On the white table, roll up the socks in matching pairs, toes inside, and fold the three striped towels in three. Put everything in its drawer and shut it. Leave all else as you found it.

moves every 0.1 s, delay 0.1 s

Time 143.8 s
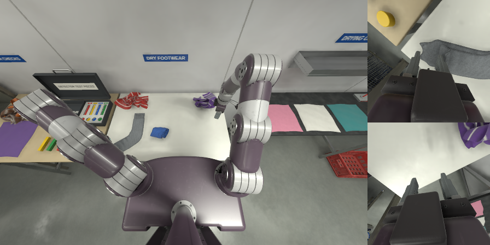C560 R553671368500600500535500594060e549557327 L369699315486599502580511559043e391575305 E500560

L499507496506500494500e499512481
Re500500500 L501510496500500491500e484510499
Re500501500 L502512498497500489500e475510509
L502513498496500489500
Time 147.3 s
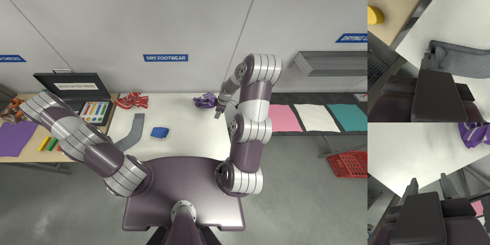C560 R553671368500600500535500594060e549557327 L372702317489599492580514558004e393578312 E500560

L502494501492500512500e520502516
Re500501500 L503495502492500512500e522504517
L505496502492500512500
L505496502492500512500
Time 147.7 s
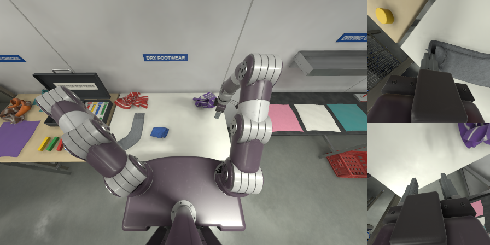C560 R553671368500600500535500594060e548557327 L373700318473594480576533555004e401579319 E500560

L505496502492500512500
L506497502491500512500
L506498503491500512500
L507500503491500513500
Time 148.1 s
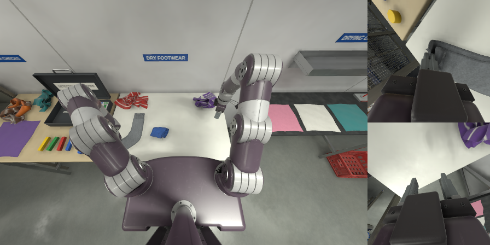C560 R553671368500600500535500594060e548557327 L375699319457585469569553550003e409583326 E500560

L507501503491500514500
L507502503490500514500
L506502503491500513500
L505502502493500510500
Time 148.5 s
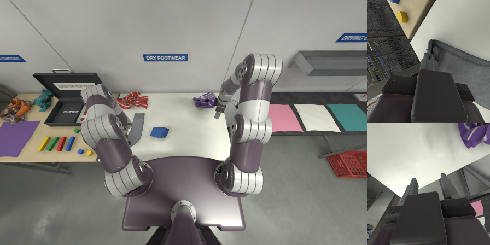C560 R553671368500600500535500594060e548557327 L378700320442570458557571541003e418593334 E500560

Re500501502 L505502503494500508500e511518514
Re500501502 L504502503495500507500e508516520
Re501501501 L504502500496501506500e506513518
Le502508508
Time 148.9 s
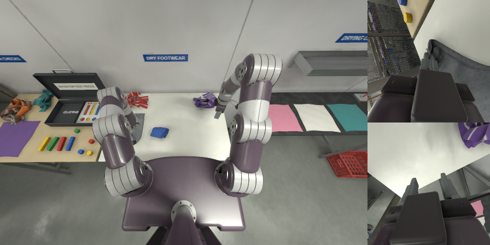C560 R553671367500600500535500594060e548557327 L379701322435559452548581535003e422600341 E500560

hold
hold
hold
hold
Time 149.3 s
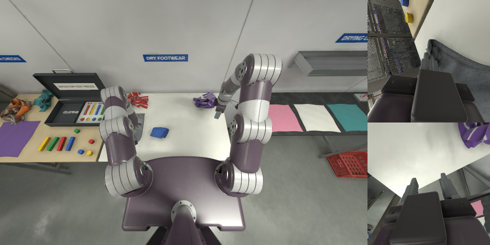C560 R553671367500600500535500594060e548557327 L380701322434558452547582534003e422600341 E500560

L499498498500500500510
L498497498500500500517
L499496498
L501496499500500500503
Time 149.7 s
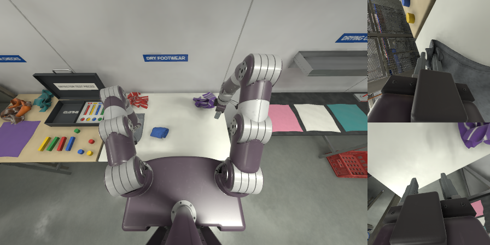C560 R553672368500600500535500594060e548557327 L379700321433557452546582534020e421599341 E500560

L506492504501500498500
L513488509502500497503
L517486511503500496500
L516486510504500496505
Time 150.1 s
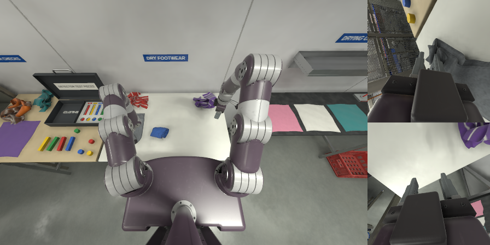C560 R553671367500600500535500594060e549557327 L383697324435560454549580535025e425593341 E500560

L508489505506499492500
L500492499508499488504
L495494495510500486500
L493495494510500486504
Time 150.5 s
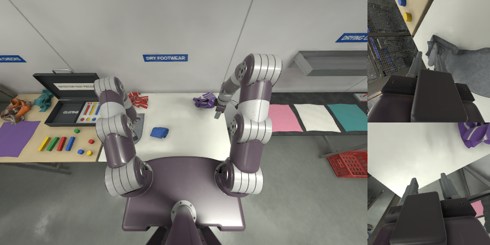C560 R552672367500600500535500594060e548557327 L385693325444572460559569542034e421582336 E500560

L493495494510500486500
L493496494510500485505
L494496494510500486500
L495497495510499486505
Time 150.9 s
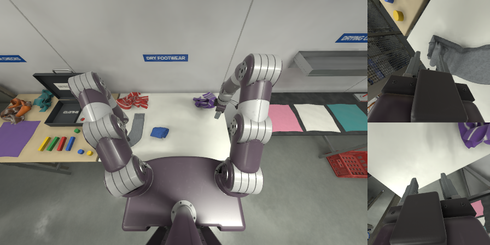C560 R553671367500600500535500594060e548557327 L382691324461587472571548551043e411572327 E500560

L497499495510499486500
L499501496510500486506
L500502497509500486500
L500503497509500486506
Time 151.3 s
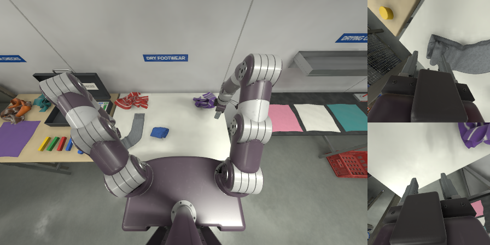C560 R553671368500600500535500594060e549557327 L381691322479597485578526556054e402568318 E500560

L500503498508500488500
L500503498507500491500
L501503498507500492505
L501503498507500491500
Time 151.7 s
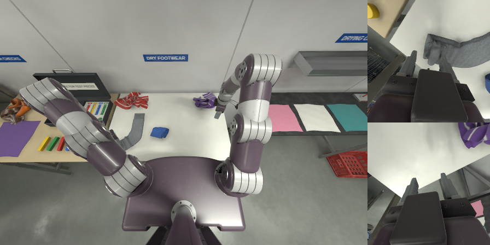C560 R553671368500600500535500594060e549557327 L381693322495600496581507559065e396569313 E500560

L501505498507500490500
L501504500507500491500
L501502501505501494500
hold
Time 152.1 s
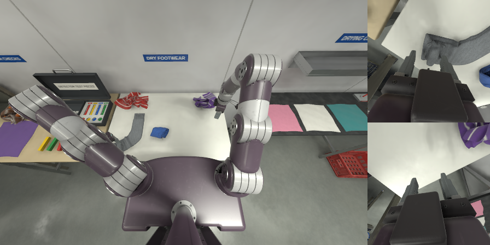C560 R553671368500600500535500594060e549557327 L380695322507600505580491559065e391571308 E500560

L501499500501500500500
hold
hold
L489498491501500499493
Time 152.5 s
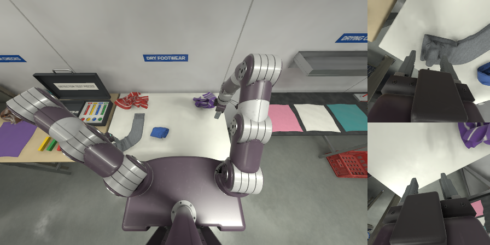C560 R553671368500600500535500594060e548557327 L380695322508599506581490558065e390571308 E500560

L478498483502500498486
L476498481502500497500
L480499484502500497493
L486499489502500498500
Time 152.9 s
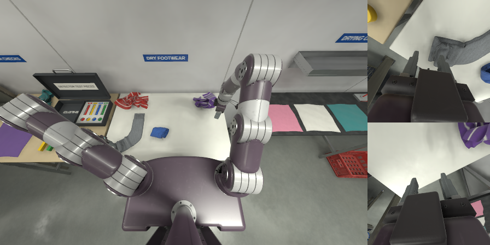C560 R553671368500600500535500594060e549557327 L372695316512599508580486558044e385573300 E500560

L492500493502500498500
L498507497501500498500
L502514499501500498500
L506512502
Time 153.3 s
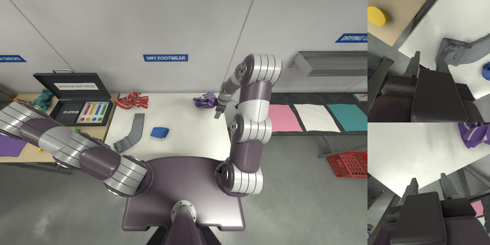C560 R553671368500600500535500594060e549557327 L369697314515598511580481558044e381577298 E500560

L509506505
L513501508
L517501511
L518503512
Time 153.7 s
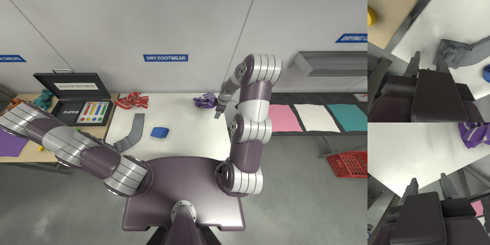C560 R553671368500600500535500594060e549557327 L373700317516598511580481557044e383578302 E500560

L518507511
L512510508
L507512504
hold
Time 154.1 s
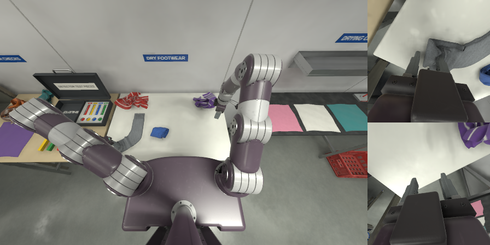C560 R553671368500600500535500594060e548557327 L379704321516598511580481557044e384581306 E500560

L502502499
hold
hold
L502501500501500498492
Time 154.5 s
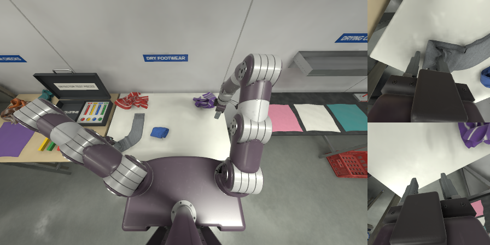C560 R553672368500600500535500594060e548557327 L379705322515598511580482557044e384581307 E500560

L503501500502500497486
L504501501503500496500
L503500501503500496493
L504500501503500496500
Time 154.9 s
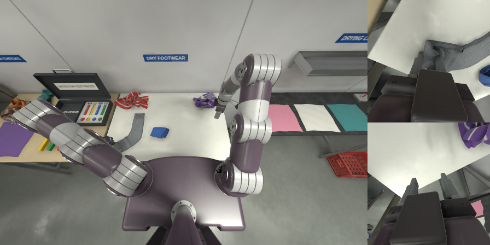C560 R553671368500600500535500594060e549557327 L380705322519597514579477557023e383582306 E500560

L503499501503500496491
L503499501503500495500
L502498500504500494494
L502498499505500494500
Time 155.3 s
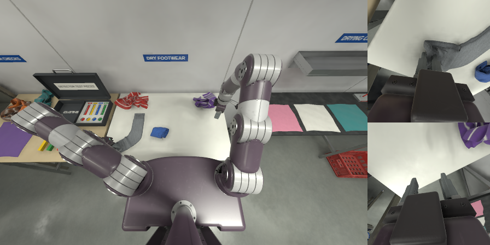C560 R553671368500600500535500594060e549557327 L380705323525595518577470556007e381583303 E500560

L502498499505500494495
L502498500505500494500
L502498500505500494500
L502498499503500496500
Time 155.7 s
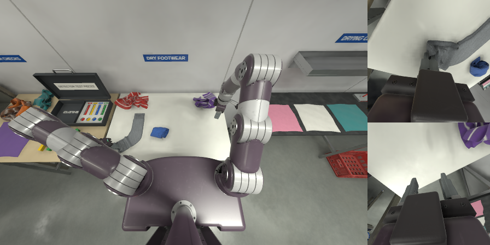C560 R553671368500600500535500594060e549557327 L381704323533591524574459553004e379586300 E500560

hold
hold
L501499500
hold
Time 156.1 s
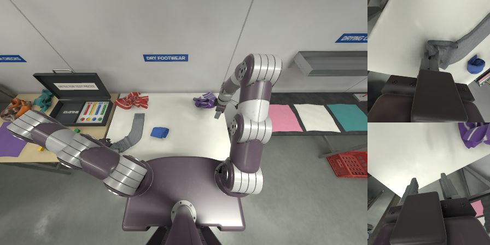C560 R553671368500600500535500594060e549557327 L381704323535590526573456553004e378586300 E500560

hold
hold
L502499499
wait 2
L501499500
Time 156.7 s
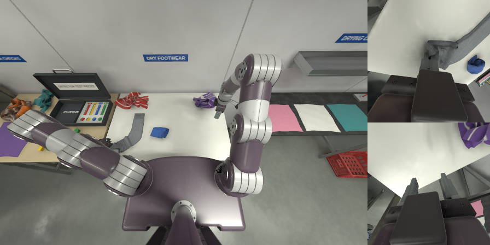C560 R553671368500600500535500594060e549557327 L381704323535590526573456553004e378586300 E500560

hold
hold
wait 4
Re501500500 L499496498496500505500e511493502
L498493497493500510500
